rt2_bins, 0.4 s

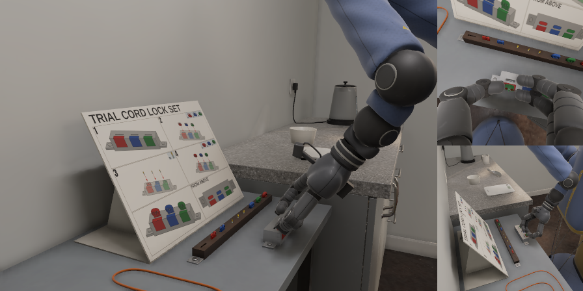R 443 193 43, 59 18 -79, 41 -91 10, 19, tips 0 -21 159, 15 20 160, -15 20 160. Camera 47 806 334, 67 -72 -18, -73 -69 1

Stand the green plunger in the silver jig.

0 129 128 127 128 128 128 223 128 128 128 128 128 128 128 128 128
